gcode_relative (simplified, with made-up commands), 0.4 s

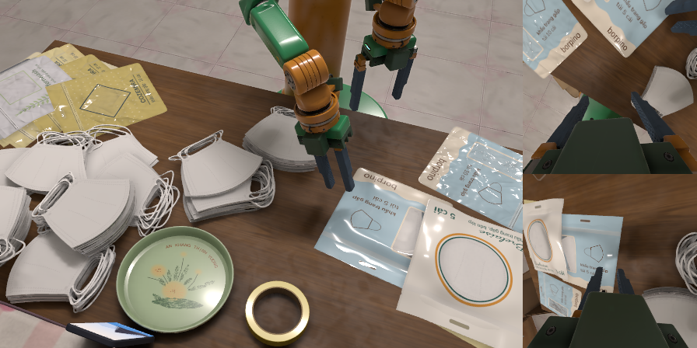R 354 -161 71, 27 23 -93, -70 -61 -36, 27. L 226 -28 118, 0 0 -100, 0 -100 0, 80. Camera 808 -473 755, -59 22 -78, 34 94 0

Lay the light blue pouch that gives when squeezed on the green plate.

T1 G91 G1 X0.3 Y-0.6 Z-13.3
T2 G91 G1 X0.3 Y-0.3 Z-13.0
